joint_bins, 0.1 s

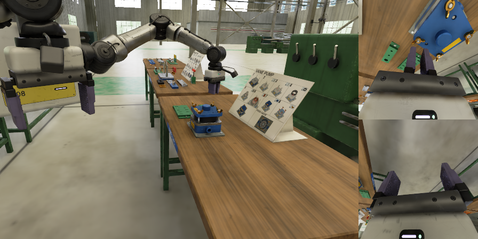R joints 105 26 -88 94 -76 98 -110, 519 -77 1131, 0 0 -100, 0 -100 0, 94. L joints 30 116 -55 97 110 -67 -19, 272 689 1003, 0 0 -100, -7 -100 0, 14. Torso joints 305. Camera 911 -175 1256, -66 66 -36, 70 72 2

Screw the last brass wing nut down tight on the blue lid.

128 128 128 128 128 128 128 255 122 129 129 128 131 132 165 38 128
